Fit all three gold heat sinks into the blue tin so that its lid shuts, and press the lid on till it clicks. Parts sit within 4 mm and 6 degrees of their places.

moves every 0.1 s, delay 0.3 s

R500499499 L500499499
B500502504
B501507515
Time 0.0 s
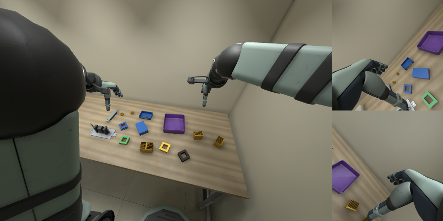C544 R541570349500600500521500598081t513490603i518589604m503590605r489590602e562510260 L442573344499600501479500402081t513510603i518411604m503411605r489410602e470507268

B502513529
B502519542
B502524553
B502529563
R498499498 B502531569
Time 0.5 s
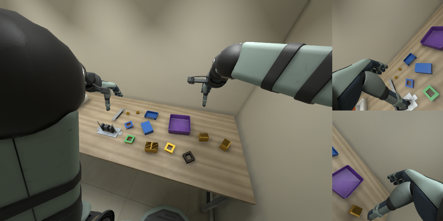C544 R541570349499600500521500598081t513490603i518589604m503590605r489590602e560511260 L441572345499600500480500402081t513510603i518411604m503411605r489410602e469507268

B502532571
B502532571
B502531568
B502527561
L502499498 B502524553
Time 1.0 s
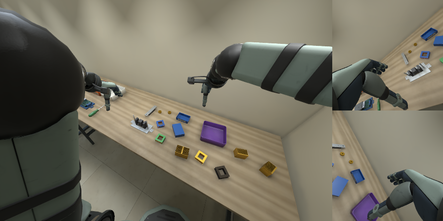C544 R541570348500600500521501598081t513490603i518589604m503590605r489590602e561510260 L441572344499600500480500402081t513510603i518411604m503411605r489410602e470507268

B501519541
B501513528
B501506515
hold
hold
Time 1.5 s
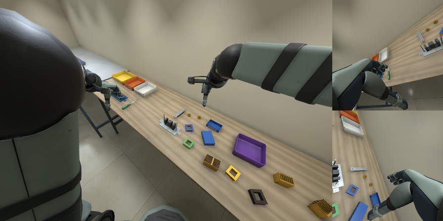C544 R542570348500600499521500598081t513490603i518589604m503590605r489590602e563510259 L442573344500600500479500402081t513510603i518411604m503411605r489410602e471507267

hold
hold
hold
hold
hold
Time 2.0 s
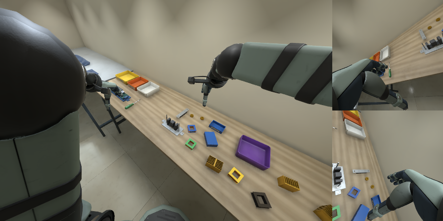C544 R541570349500600500521500598081t513490603i518589604m503590605r489590602e561510260 L441572344499600500479500402081t513510603i518411604m503411605r489410602e470507268

hold
hold
Rr500498500
Ri501500500m501500500r500479500
Ri502500500r501453487
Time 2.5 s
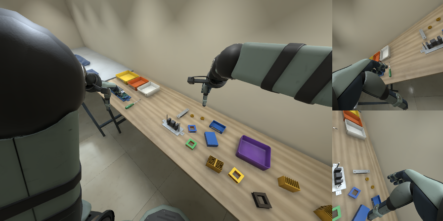C544 R541570349500600500521500598081t513490603i518589604m503590605r489590602e561510260 L442573344499600500479500402081t513510603i518411604m503411605r489410602e470507268

Rm502500500r502449465
Rr502465454
Rr501488467
Rr501498484
Rr500500495
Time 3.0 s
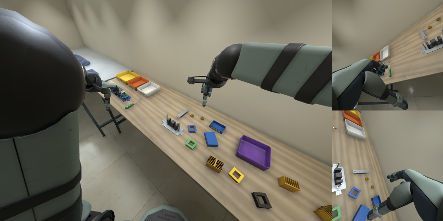C544 R541570349500600500521500598081t513490603i520589604m505590605r491535572e562510260 L442573344499600500479500402081t513510603i518411604m503411605r489410602e470507268

R501502497t500502501i500495501m500498500
R504511490500502500500t500505501i500492501m500494500
R509521482500504500500t500508501m500491500
R513531475500506500500t500507501i500495500m500490500
R515538470500508500500t500506500i500495500m500495500
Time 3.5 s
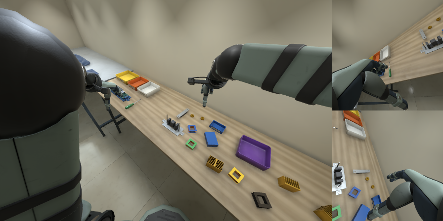C544 R542572347500600499522501597081t513491604i520584605m505588605r491534556e563510259 L442573344499600500479500402081t513510603i518411604m503411605r489410602e470507268

R516541468500508500500t500505500m500496500
R517542467500508500500t500509501i500496501m500496500r500500499
R516542468500508501500t500501500i500499500m500498500r501500500
R515541468500508501500t499500500r501500500
R516541468500508500500t500498499r500500501
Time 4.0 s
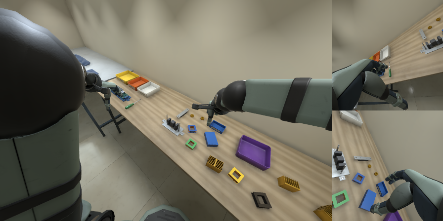C544 R550593332500600500535500593063t513501605i520577606m505578605r491534555e571511257 L442572344499600500479500402081t513510603i518411604m503411605r489410602e470507268

R516541468500508500500
R516541469499508500500i500501500r499500500
R514540471499507500500e500516522
R510533478500506500500e498516522
R506523487500504499500e496514518
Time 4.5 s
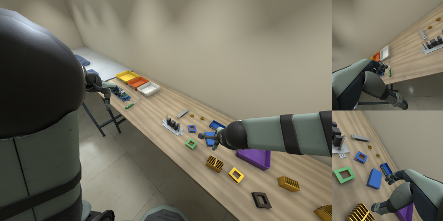C544 R559616315500600500549500587062t513502604i520577605m505577605r492534556e574515262 L442572345499600500479500402081t513510603i518411604m503411605r489410602e470507268

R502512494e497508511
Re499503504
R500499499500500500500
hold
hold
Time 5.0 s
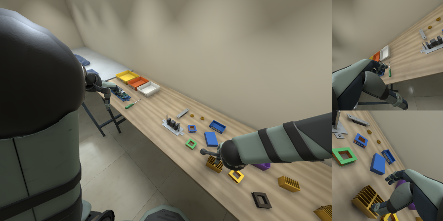C544 R562627309500600500554500584063t513502604i520577605m505577605r491534556e573520270 L442572344499600500479500402081t513510603i518411604m503411605r489410602e470507268

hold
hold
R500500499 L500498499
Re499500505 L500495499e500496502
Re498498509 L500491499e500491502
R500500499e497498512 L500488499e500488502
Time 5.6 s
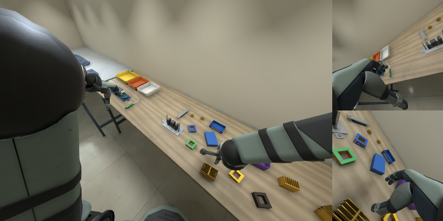C544 R562627309500600500554500584063t513502604i520577605m505577605r491534556e573520269 L442572345499600500480500402081t513510603i518411604m503411605r489410602e470507268

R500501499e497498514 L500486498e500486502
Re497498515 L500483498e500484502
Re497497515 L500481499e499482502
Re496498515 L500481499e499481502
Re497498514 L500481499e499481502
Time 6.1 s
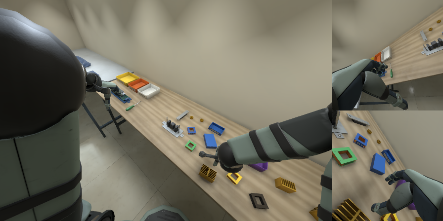C544 R562634309500600500554500584063t513502604i520577605m505577605r491534556e571526275 L442572344499600500479500402081t513510603i518411604m503411605r489410602e470507268

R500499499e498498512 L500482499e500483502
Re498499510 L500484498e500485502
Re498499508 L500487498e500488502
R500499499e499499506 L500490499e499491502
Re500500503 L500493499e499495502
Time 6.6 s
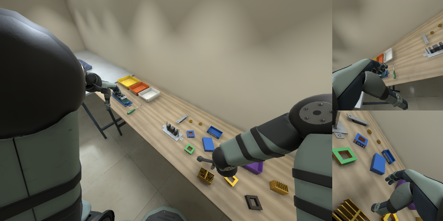C544 R562644309500600500554500584063t513502604i520577605m505577605r491534556e569534282 L442573344499600500479500402081t513510603i518411604m503411605r489410602e470507268

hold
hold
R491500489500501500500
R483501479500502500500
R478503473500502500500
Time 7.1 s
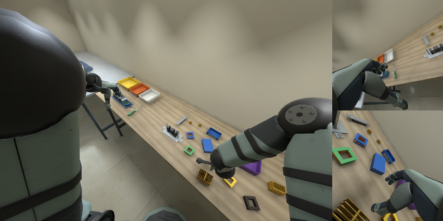C544 R562647309500600500554500584063t513502604i520577605m505577605r491534556e569537284 L442573344499600500479500402081t513510603i518411604m503411605r489410602e470507268

R476506472500502500500t500503500i500499500m500498500
R484514480t500507500i500495500m500495500
R493521490500501500500t500510500i500492500m500491500e488529513
R499522497t500512500i500490500m500489500e504532512
R501520498t500512500i500489500m500489500e505526509
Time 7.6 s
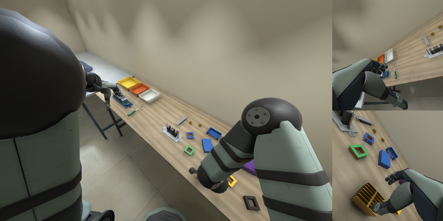C544 R552651297500600500557500582059t513504604i520576605m505575605r491534556e549543289 L442572344499600501480500402081t513510603i518411604m503411605r489410602e471507268

R501512499t500499500i500489500m500489500
Ri500491500m500501500
Rt501511499i500497500m500496499r500500499
Rt502525495i499496498m500494497r500500497
Rt503534491i499492497m500487495
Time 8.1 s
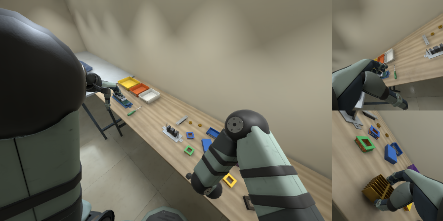C544 R552659297500600500557500582042t513509604i520563606m505563606r491534556e549553293 L442572344499600500479500402081t513510603i518411604m503411605r489410602e470507268

Rt502530492i499489497
Ri499485497m499484495r500500498
Rr500500498
Rr500500498
Rt502529492r500500498
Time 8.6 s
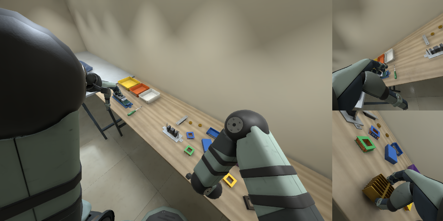C544 R552659297500600500557500582039t513514604i520565605m505565605r491534552e549553293 L442572344499600500479500402081t513510603i518411604m503411605r489410602e470507268

hold
Rr500501498
R500499498
hold
R500499498r500501498
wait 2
R501487499
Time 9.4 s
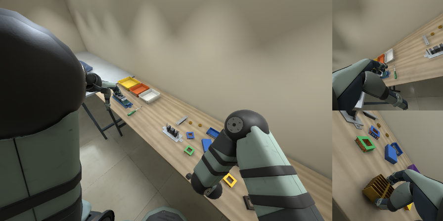C544 R551659296500600500557500582038t513514604i520565605m505565605r491535548e549553293 L442572344499600500479500402081t513510603i518411604m503411605r489410602e470507268

R501473499
R502462502500501500500
R505456508
R512464522500501500500
R518477536500502500500e549482481
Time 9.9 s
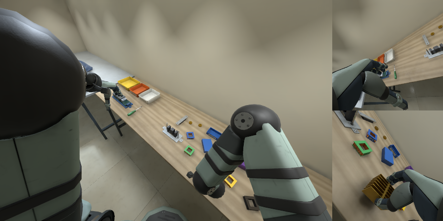C544 R552649297500600500558500582038t513514604i520565605m505565605r491536547e552542289 L442572344499600500479500402081t513510603i518411604m503411605r489410602e470507268

R523489544500502500500e544497489
R525496547501502500500e533505494
R524499546501502500500
R523499545500502500500
R523498545500502499500
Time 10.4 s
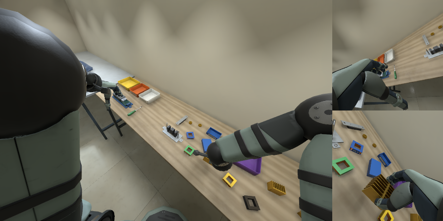C544 R561638317500600500561500580038t513514604i520565605m505565605r491536547e573533280 L442573345499600500479500402081t513510603i518411604m503411605r489410602e470507268

R523498546501502499500
R523499546501502500500
R523499545501502500500
R523499545501502500500
R522500545501502500500
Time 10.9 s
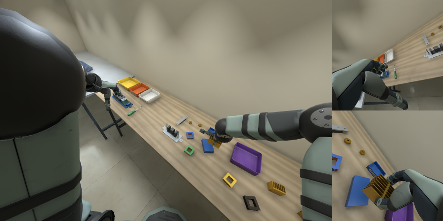C544 R574638342500600499564501577038t513514604i520565605m505565605r491536547e578539282 L442572344499600501479500402081t513510603i518411604m503411605r489410602e470507268

R521508542501502499500
R518517535501502499500
R510522520
R503521506501501500500
R500512499
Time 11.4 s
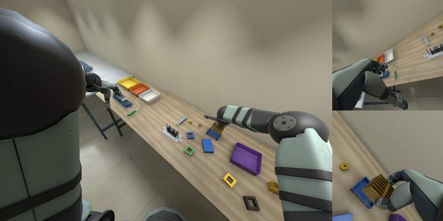C544 R586642365500600499567501574038t513514604i520565605m505565605r491536547e573554290 L442572344499600501479500402081t513510603i518411604m503411605r489410602e470507268

hold
R500498498
hold
R500499499
R498500497500501501500
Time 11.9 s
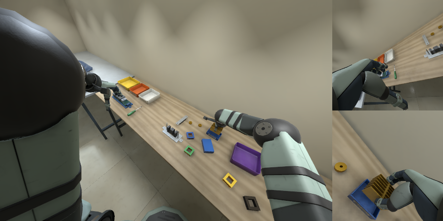C544 R587649367500600500568500574038t513514604i520565605m505565605r491536547e572560292 L442572344499600501479500402081t513510603i518411604m503411605r489410602e470507267

R497501494
R498501494500501501500
R499502496
R499504498
R499507499
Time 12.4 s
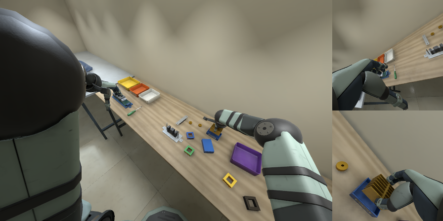C544 R586649366499600500569501573038t513514604i520565605m505565605r491536547e573560291 L442572344499600500479500402081t513510603i518411604m503411605r489410602e470507267

R499509499
R500510498
R500509498
R500509499
R500507499
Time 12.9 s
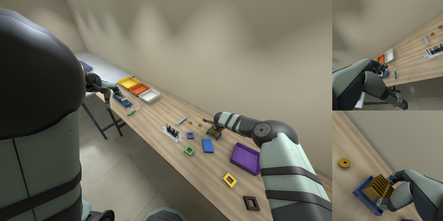C544 R586654365499600500569501573038t513514604i520565605m505565605r491536547e572563292 L442572344499600500479500402081t513510603i518411604m503411605r489410602e470507267

R500504499
hold
hold
hold
hold
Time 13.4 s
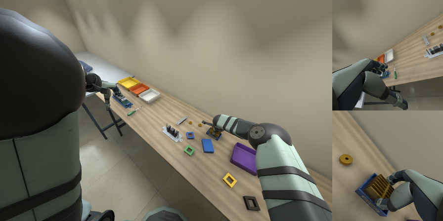C544 R586658366499600500569501573038t513514604i520565605m505565605r491536547e572566293 L442572344499600500479500402081t513510603i518411604m503411605r489410602e470507267

hold
R499498498
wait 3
R500501499t501515497i499493499m500492498
R500502499t500501500i500499500m500499500
Rt500499500i500501500m500501500
hold
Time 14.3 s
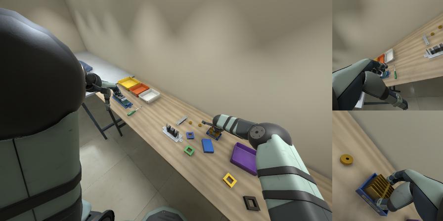C544 R586658366499600500569501573039t513513604i520565605m505565605r491536547e572566293 L442572344499600500479500402081t513510603i518411604m503411605r489410602e470507267

Rt500500499i500501500m500501500
Rt500499500i500501500m500501500
Rt500496500i500505500m500505500
Rt500493500i500507500m500507500r500499504
Rt500495500
Rt500498500i500502500m500502500r500499505
R500497498r500499505
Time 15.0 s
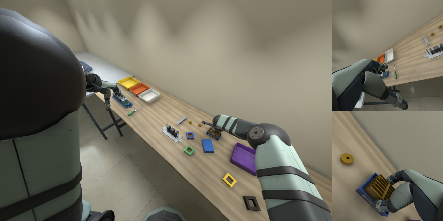C544 R586658366499600500569501573047t513509604i520569605m505569605r491536547e572566293 L442572344499600500479500402081t513510603i518411604m503411605r489410602e470507268

R500486498
R501473497500501500500t500499500i500501500m500501500
R506463490500503500500t500495500i500505500m500505500r500500501
R513459481500504500500t500492500i500508500m500508500
R521470469500505500500e526470482
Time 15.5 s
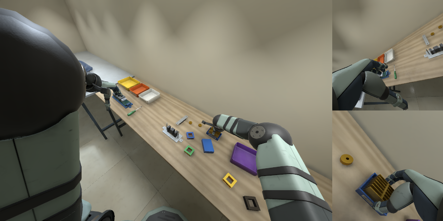C544 R586654365499600500569501573054t512506604i520572605m505572605r491534554e572562292 L442572344499600500479500402081t513510603i518411604m503411605r489410602e470507267

R528486460500505500500
R532496456500505500500
R533499454499506500500
R531499454499506500500
R531499455500505500500
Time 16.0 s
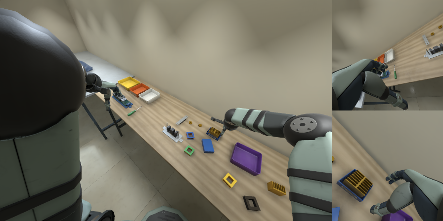C544 R596640351499600500574501567070t512498604i520580605m505580605r491534555e587546281 L442573344499600500479500402081t513510603i518411604m503411605r489410602e470507268

R531499455500505500500
R531499455500506500500
R532499454500506500500
R531499455499505499500
R531499455499505499500e524502461
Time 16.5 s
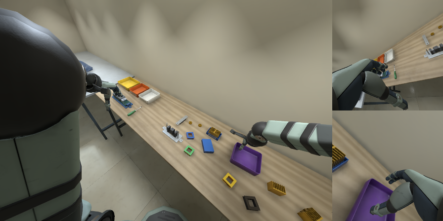C544 R614640326499600500581501559070t512498604i520580605m505580605r491534555e603540265 L442573344499600500479500402081t513510603i518411604m503411605r489410602e470507268

R531498455500506500500
R531499454500506500500
R531499454500505499500
R531499455500505499500
R530499455500506499500e501492468
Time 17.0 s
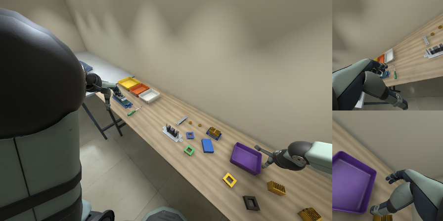C544 R631640302499600500587501550070t512498604i520580605m505580605r491534555e616541241 L442572344499600500479500402081t513510603i518411604m503411605r489410602e470507268

R530499455500506499500e491479485
R530498455499506499500e487476496
R531500454499506500500e488481502
R529503457500505500500e491488508
R520509470500504499500e498499513
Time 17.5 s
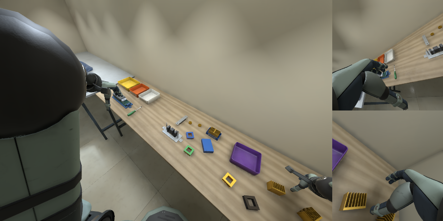C544 R648641278500600500591500541070t512498604i520580605m505580605r491534555e615535226 L441573345499600501479500402081t513510603i518411604m503411605r489410602e469507269

R510514484500503499500e503507514
R503510493e504507509
hold
R498499499
hold
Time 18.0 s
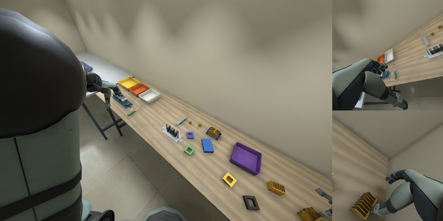C544 R660645262500600500594500534070t512498604i520580605m505580605r491534555e614534231 L442572345499600501479500402081t513510603i518411604m503411605r489410602e469507269

hold
hold
R499499501
hold
L498500499
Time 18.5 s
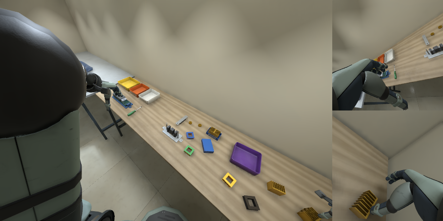C544 R660646262500600500594500534070t512498604i520580605m505580605r491534555e614534231 L441573345499600501480500402081t513510603i518411604m503411605r489410602e470507269

hold
hold
hold
R491506494500501500500e500502507
R485515490500502500500t500503500i500498500m500498500e501506513
R488520491t500507500i500494500m500495500e506514509
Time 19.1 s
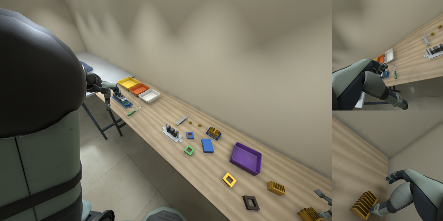C544 R660646262500600500594500534070t512498604i520580605m505580605r491534555e614534231 L441573345499600501479500402081t513510603i518411604m503411605r489410602e469507269

R493523495500501500500t500510500i500491500m500491500
R497523498t500511500i500489500m500489500
R499520499t500512500i500489500m500489500
R499511499t500503500i500489500m500489500
Ri500499500m501500500
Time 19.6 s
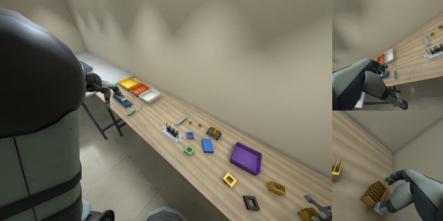C544 R655657259500600500595500531053t513506604i520572605m505572605r491534555e618541235 L441572345499600501479500402081t513510603i518411604m503411605r489410602e469507268

R498500499t501513499i499496500m500497499r500500499
Rt502526496i499493499m500493498r500500498
R499500499t502532494i499487498m499488497
Rt502529494m499487497r500500498
Rt502530493i499484497m499485496r500500498
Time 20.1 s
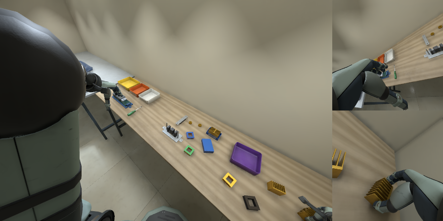C544 R655659259500600500595500531047t513509604i520568605m505568605r491534554e619544235 L441572345499600500480500402081t513510603i518411604m503411605r489410602e470507269

Rr500500498
Rr500500498
hold
R499498499r500501498
R499486499
R498472500500499500500
R496458504500498500500r500501498e478464508
R492452510500497500500e471461515
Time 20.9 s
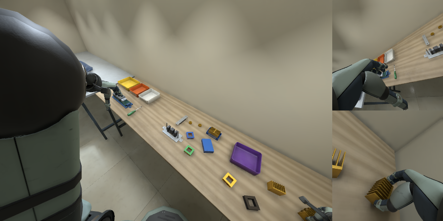C544 R655658259500600500595500531045t512510605i520568605m505568605r491535550e618542235 L441572345499600500479500402081t513510603i518411604m503411605r489410602e469507268

R484462524500495500500e473470518
R477477538500494500500e478482521
R473490544500494500500
R472497546500493500500
R471499546500493500500
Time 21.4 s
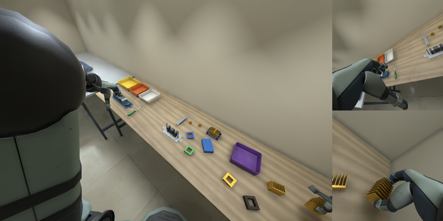C544 R649638269500600500592500538045t512510605i520568605m505568605r491536548e605525243 L441573345499600501480500402081t513510603i518411604m503411605r489410602e470507269

R471499547500494500500
R471499546501494500500
R471499546501493500500
R471499547500493500500
R471499547500494500500
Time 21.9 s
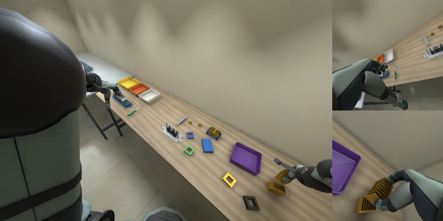C544 R634638295500600500587500549045t512510605i520568605m505568605r491536548e596526258 L441572344499600501479500402081t513510603i518411604m503411605r489410602e470507268

R472499546500494500500
R472498546501493500500
R471498546501493500500
R471499546500493500500
R472499546500493500500
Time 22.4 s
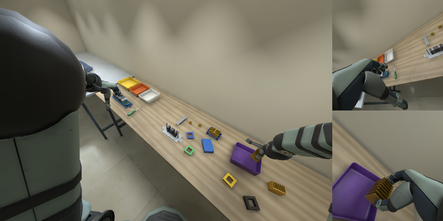C544 R619638321500600500580500560045t512510605i520568605m505568605r491536548e584529272 L441572344499600500480500402081t513510603i518411604m503411605r489410602e470507268

R472500546500494500500
R472503545501494500500
R475507541501493500500
R484513526500495500500
R492518511500497500500
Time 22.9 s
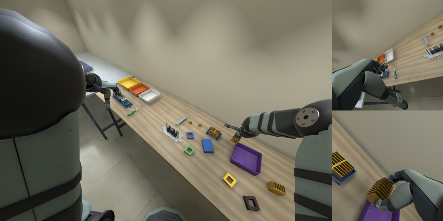C544 R603639347500600500572500569045t512510605i520568605m505568605r491536548e573538283 L441572344499600500479500402081t513510603i518411604m503411605r489410602e470507268

R498513502
hold
hold
hold
hold
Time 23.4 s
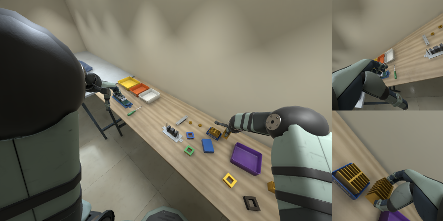C544 R598645354500600500569500573045t512510605i520568605m505568605r491536548e570546288 L441572344499600500479500402081t513510603i518411604m503411605r489410602e470507267

hold
R501499499
R501499498
hold
hold
hold
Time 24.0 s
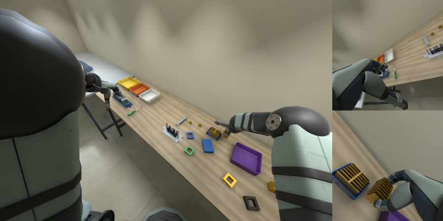C544 R599645354500600500569500573045t512510605i520568605m505568605r491536548e571546288 L441572344499600500479500402081t513510603i518411604m503411605r489410602e470507268

R496503501
R493506503500500501500
R492507504
R493506504
R492504505
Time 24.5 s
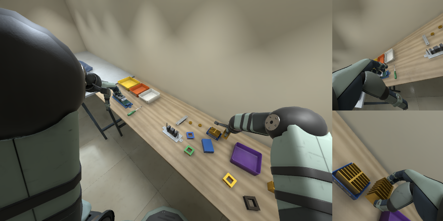C544 R597647355499600500569501573045t512510605i520568605m505568605r491536548e570547289 L441572344499600500479500402081t513510603i518411604m503411605r489410602e470507268

R491503506
R491502507
R491502507
R492501507
R493502506
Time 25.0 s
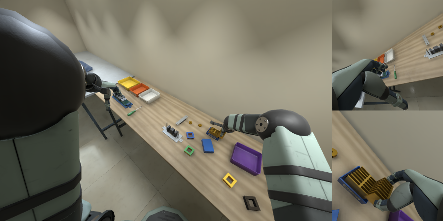C544 R593650359499600500569501573045t512510605i520568605m505568605r491536548e567551291 L441572344499600500479500402081t513510603i518411604m503411605r489410602e470507268

R495503504
R498504502
R500506500
R500508499
R500509499
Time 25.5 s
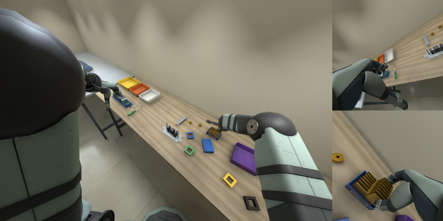C544 R590651362499600500569501573045t512510605i520568605m505568605r491536548e565555292 L441572344499600500479500402081t513510603i518411604m503411605r489410602e470507268

R500510498
R500508498
R500503499
hold
R500499498
